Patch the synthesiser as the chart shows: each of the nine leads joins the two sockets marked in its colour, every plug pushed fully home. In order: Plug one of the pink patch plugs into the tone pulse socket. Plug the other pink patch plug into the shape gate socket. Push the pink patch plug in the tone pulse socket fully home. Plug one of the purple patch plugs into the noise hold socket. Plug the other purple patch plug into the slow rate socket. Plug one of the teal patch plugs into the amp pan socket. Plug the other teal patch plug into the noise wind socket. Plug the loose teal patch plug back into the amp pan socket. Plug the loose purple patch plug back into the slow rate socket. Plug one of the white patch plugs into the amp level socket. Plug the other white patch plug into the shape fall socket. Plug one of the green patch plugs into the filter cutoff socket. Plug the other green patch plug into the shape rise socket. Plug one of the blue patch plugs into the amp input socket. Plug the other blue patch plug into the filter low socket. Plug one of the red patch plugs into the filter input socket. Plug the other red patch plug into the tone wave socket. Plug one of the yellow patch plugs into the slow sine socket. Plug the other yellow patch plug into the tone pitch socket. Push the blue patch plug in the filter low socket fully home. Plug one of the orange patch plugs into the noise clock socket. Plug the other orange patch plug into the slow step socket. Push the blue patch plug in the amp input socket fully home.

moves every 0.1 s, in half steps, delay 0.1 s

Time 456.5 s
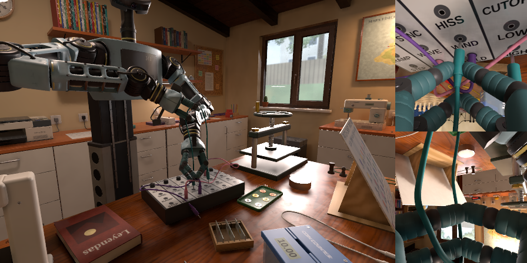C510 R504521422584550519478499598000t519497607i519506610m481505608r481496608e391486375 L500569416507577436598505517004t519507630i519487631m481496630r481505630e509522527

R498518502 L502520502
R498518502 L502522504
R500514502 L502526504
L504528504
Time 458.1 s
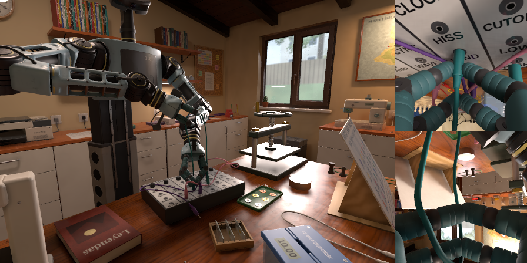C510 R504525422585550519478500598000t519497607i519506610m481505608r481496608e391488375 L500573416507576436599505516004t518507629i519487631m481495631r481504629e507523527

L502496502
L502496502
L502496502
hold
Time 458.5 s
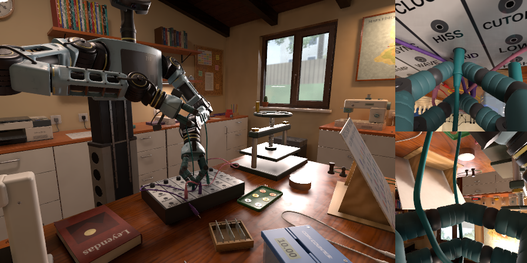C510 R504525422584550519478500598000t519497607i519506610m481505608r481496608e391488375 L500573416507577437599505516004t519507629i519487631m481495631r481504629e507523527

hold
L502500502t500479487i500536476m500532475r500471477
L502502502t500496497i500517491m500512491r500491493
L502504502t500517501i500491499m500484500r500518501
Lt500524502i500481501m500474501r500528503
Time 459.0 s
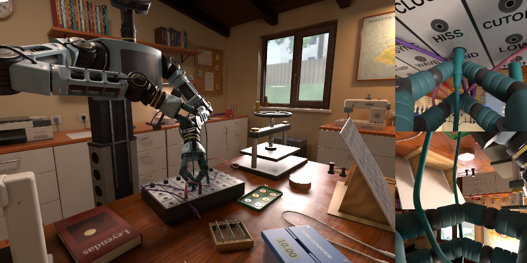C510 R504525422585550519478500598000t519497607i519506610m481505608r481496608e391488375 L500573416507577436599504516005t519508630i519487631m481494630r481504629e507523527

L504500504t500525501i500478501r500533503
R504500502 L504490506t500513501i500485501r500534504
R518500494 L507474507t500503500i500494500r500535503
R529500487 L505452508i500499500r500533501
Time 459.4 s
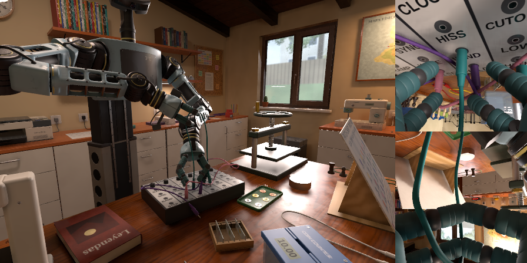C510 R504524422585550519478500598000t519497607i519506610m481505608r481496608e391488375 L499573417507577437599504516048t519533631i519469631m481471631r481518628e507523527

R529498487 L505430514500498500500r500529500e525482510
R520496494498502500500 L498414520r500502500e527478512
R516492497 L493410537r500488501e530478524
R520490494 L493412555r500485501
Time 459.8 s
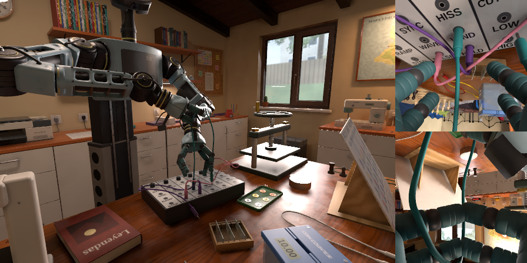C510 R508525419584550519478499598000t519497607i519506610m481505608r481496608e394488375 L500563418507577437598505517049t519532631i519467631m481468631r481548630e511521529

R525492490 L498424572
R525492492 L511440577500500500500r500495500
R518494494 L546472562500496496500
L579502537499494494500
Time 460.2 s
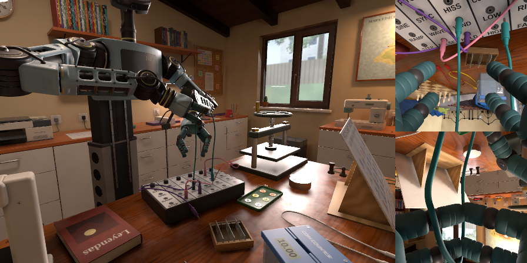C510 R512524418584550519478500598000t519497607i519506610m481505608r481496608e397489375 L500550428508577436598504517049t519532631i519467631m481468631r481534631e515518537

R502498500 L598522520501494492500r500499500
L595526510501494494500
L565518506
L533508505500498498500
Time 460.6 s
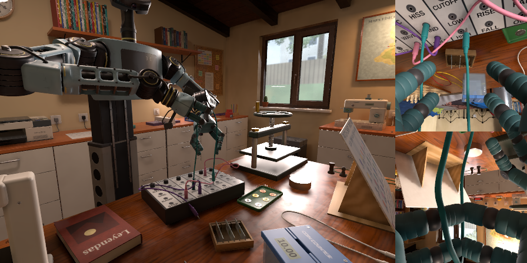C510 R513523417585550518479500598000t519497607i519506610m481505608r481496608e398489374 L514551433512577437598501520049t519532631i519467631m481468631r481533631e518515543

hold
hold
hold
hold
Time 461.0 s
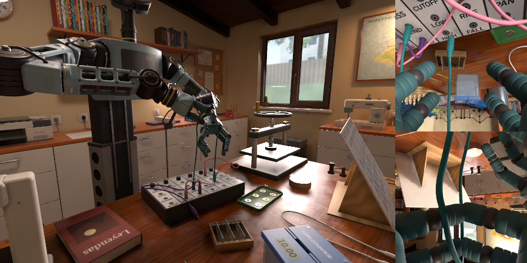C510 R513523417585550518479500598000t519497607i519506610m481505608r481496608e398489374 L518553434513577437598500521049t519532631i519467631m481468631r481533631e518514544

hold
hold
L498500502
hold
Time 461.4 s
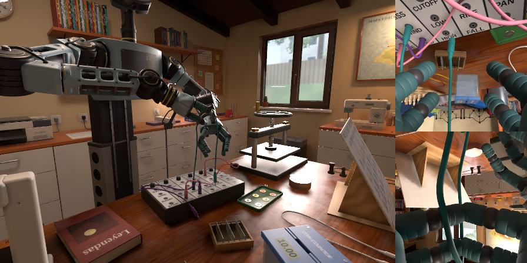C510 R513523417585550518479500598000t519497607i519506610m481505608r481496608e398489374 L518553434513577437598500521049t519532631i519467631m481468631r481533631e518514544

hold
hold
hold
hold
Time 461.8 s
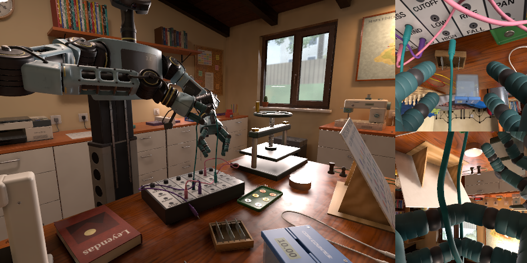C510 R513523417585550518479500598000t519497607i519506610m481505608r481496608e398489374 L518553434513577437598500521049t519532631i519467631m481468631r481533631e518514544

hold
hold
hold
hold
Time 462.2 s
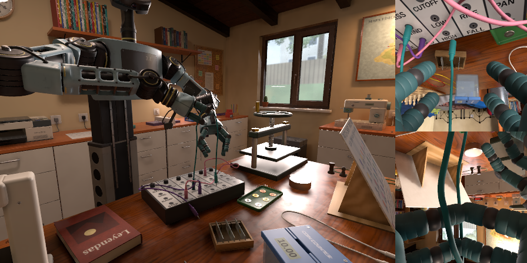C510 R513523417585550518479500598000t519497607i519506610m481505608r481496608e398489374 L518553434513577437598500521049t519532631i519467631m481468631r481533631e518514544

L498502496498500498500t500499500i500501500m500501500r500499500e504496496
L496510474496500494500t500490500i500511500m500505500r500490500
L494518450493500493500t500495500
L493528436493500491500t500495500i500505500m500505500r500495500
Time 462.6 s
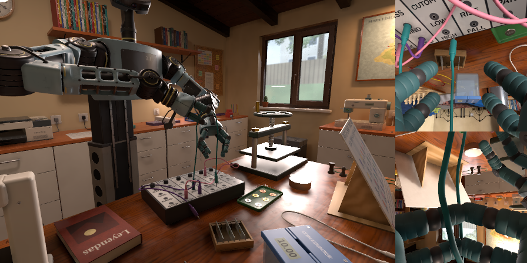C510 R513523417585550518479500598000t519497607i519506610m481505608r481496608e398489374 L518554431515576436598499521039t519527631i519472631m481470631r481528631e518514543

L493536436493500493500t500496500i500504500m500505500r500496500
L494548450i500502500m500505500
L499554466496500496500t500493498i500512497m500510497r500489497
L500552480t500499500i500501500m500503500r500499500
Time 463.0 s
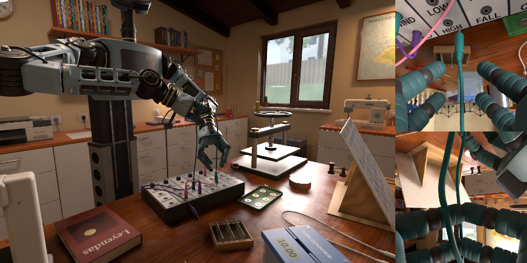C510 R513523417585550518479500598000t519497607i519506610m481505608r481496608e398489374 L517560421517573434598496521028t519522631i519478631m481476631r481523631e515518534

L501542488
L499526494m500498501
hold
hold
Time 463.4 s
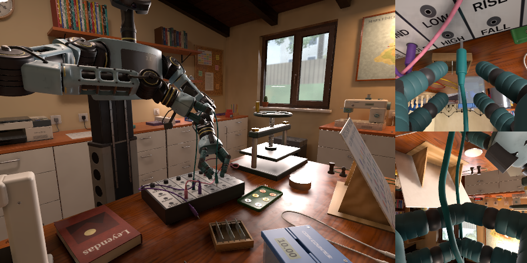C510 R513523417585550518479500598000t519497607i519506610m481505608r481496608e398489374 L518567418518572433598495521026t519522631i519479631m481479631r481522631e512520531

hold
hold
L502498498
L503500492
L503500492
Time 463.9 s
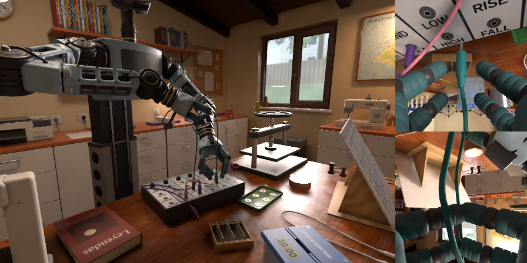C510 R513523417585550518479500598000t519497607i519506610m481505608r481496608e398489374 L518568418518572433598495521027t519522631i519479631m481478631r481522631e512520531

hold
hold
L500498502
hold
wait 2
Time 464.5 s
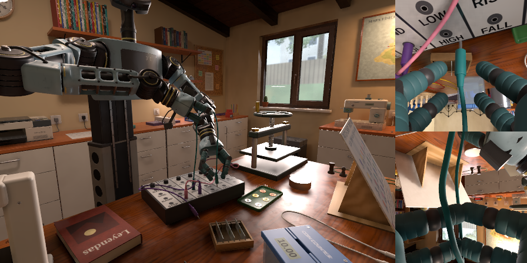C510 R513523417585550518479500598000t519497607i519506610m481505608r481496608e398489374 L518568417518572433598495521027t519522631i519479631m481478631r481522631e512520530

L498498504
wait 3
Lt500494500i500505500m500505500r500495500
hold
Lt500494500i500505500r500495500
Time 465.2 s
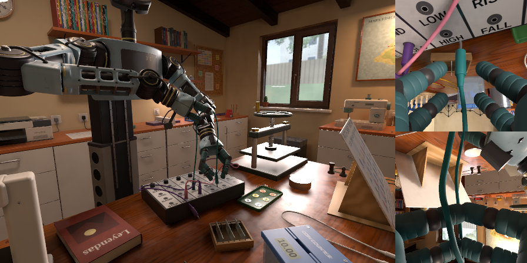C510 R513523417585550518479500598000t519497607i519506610m481505608r481496608e398489374 L518568417518572433598495521025t519521631i519479631m481479631r481521631e512520530

Lt500494500i500505500m500505500r500495500
Lt500494500i500505500m500505500r500495500
Lt500494500i500505500r500495500
Lt500494500i500505500m500505500r500495500
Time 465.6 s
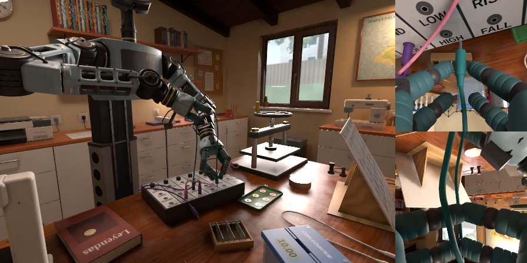C510 R513523417585550518479500598000t519497607i519506610m481505608r481496608e398489374 L518568417518572433598495521011t519512631i519486631m481485631r481515631e512520530

Lt500499499i500501499m500505500r500495500
Lt500500499r500495500
Li500501499m500505500r500495500
Lm500505500r500495500
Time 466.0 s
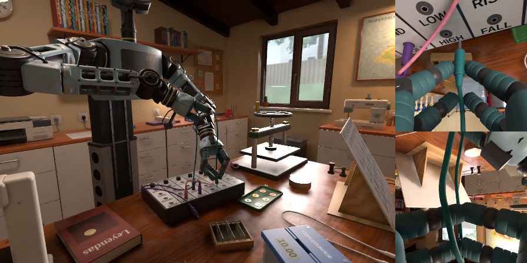C510 R513523417585550518479500598000t519497607i519506610m481505608r481496608e398489374 L518568417518572433598495521009t519511631i519486631m481490631r481509631e512520530

Lm500503500r500498500
Lt500489495i500517493m500514492r500485492
Lt500479489i500531482m500528481r500471480
Lt500473483i500539471m500536470r500463469
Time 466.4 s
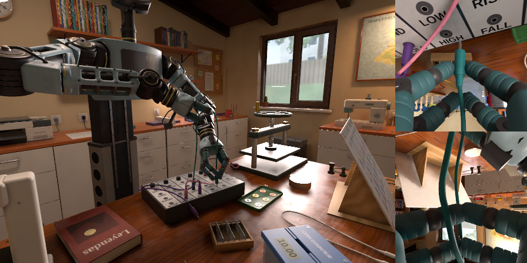C510 R513523417585550518479500598000t519497607i519506610m481505608r481496608e398489374 L518568417518572433598495521007t519510631i519487631m481494631r481506631e512520530

Lr500464470
Li500538472
hold
hold
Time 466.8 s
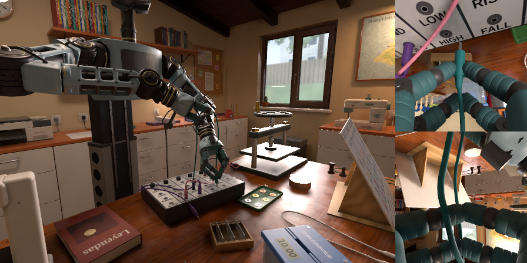C510 R513523417585550518479500598000t519497607i519506610m481505608r481496608e398489374 L518568417518572433598495521004t519508630i519488630m481495630r481505630e512520530

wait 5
R498500504 L501498506
R503504514 L510488519502500502500e515488513
R506510528 L521476536e525482530
R514516547 L535460561504500506500e535470551
R517522561 L547450580504500506500e540462569
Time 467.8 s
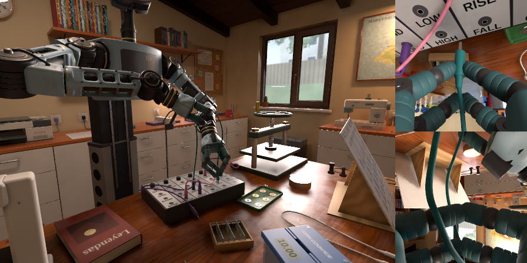C510 R514524419585550518479500598000t519497607i519506610m481505608r481496608e399490375 L520565421517573434598496521004t519508630i519488630m481495630r481505630e513519532

R522524568 L552444590507500507500
R522526568 L552452588507500507500
R521524556 L540484567
R522520542e540528517 L526522544504500504500
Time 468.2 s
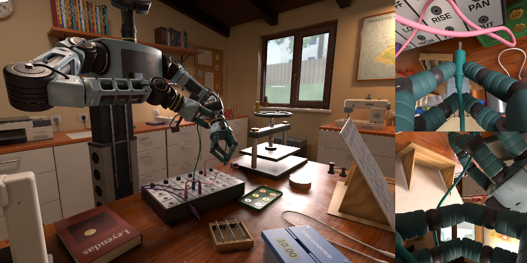C510 R518529430584550518479500598000t519497607i519506610m481505608r481496608e406497377 L529557435515576437598499521004t519508630i519488630m481495630r481505630e520513545

R519516529e533518513 L510548523
R518512521e527512510 L503556512
R511510515 L499548506t499476485i500539471
R509506509 L496534504t499475484i500538472
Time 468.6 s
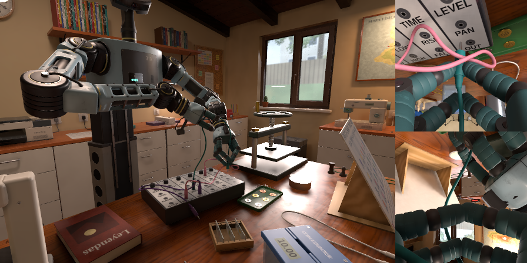C510 R521531435585550518479500598000t519497607i519506610m481505608r481496608e412501380 L531565439514577438598500521004t519508630i519488630m481495630r481505630e519512549

R503504506 L496520504
hold
R498500502
hold
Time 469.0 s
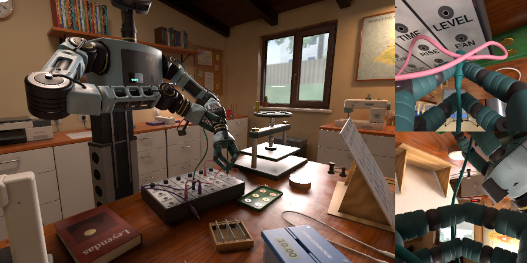C510 R522532436585550518479500598000t519497607i519506610m481505608r481496608e414502381 L531568439514577438598500521004t518508629i519488630m481495630r481505630e518514549

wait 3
R498498500
hold
hold
L502500502501494506500
L504500502501490510500
L504500502499488512500
L502500500499490508500
